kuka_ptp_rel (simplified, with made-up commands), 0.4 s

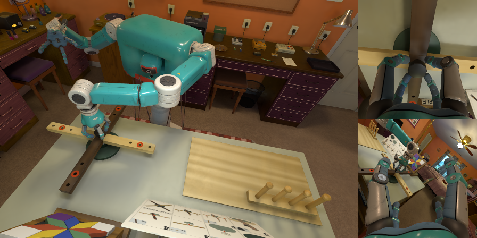R joints -2 54 33 131 116 -55 66, 372 -311 1114, 57 82 -7, 82 -57 -8, 126, tips 0 -73 123, 72 0 123, 0 72 123, -72 0 123. L joints 90 21 -73 64 -92 90 -141, 533 36 903, 0 1 -100, -93 36 1, 44, tips 0 29 123, 29 0 123, 0 -29 123, -29 0 123. Torso joints 388. Base. Camera 802 525 1510, -63 -29 -72, -49 87 8

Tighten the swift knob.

L: PTP_REL {A1 -0.10, A2 0.18, A3 0.25, A4 0.40, A5 -0.24, A6 0.02, A7 45.88}
L: GRIP(44.4)
